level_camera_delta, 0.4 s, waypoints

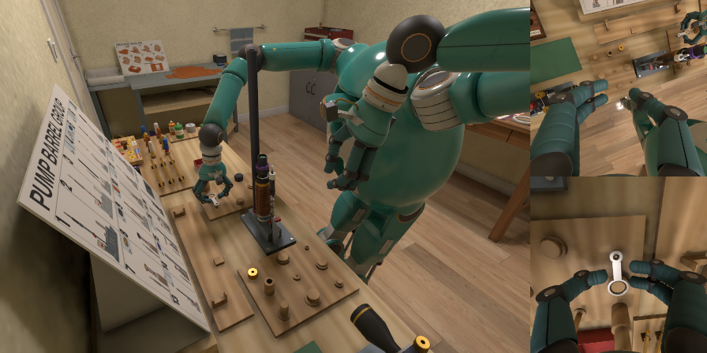R -183 585 769, -7 100 -4, -87 -8 -48, 26, tips 0 -22 129, 12 21 131, -12 21 131. L 124 280 440, -33 94 10, -14 -15 98, 28, tips 0 23 146, 12 -22 146, -12 -23 146. Base. Camera 617, -1 54 84, 100 1 0

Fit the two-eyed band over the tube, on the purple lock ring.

R500514500500500500501t500500500i500500500m500500500 L500500500500500500501t500500500i500501500m500500500 B500500500
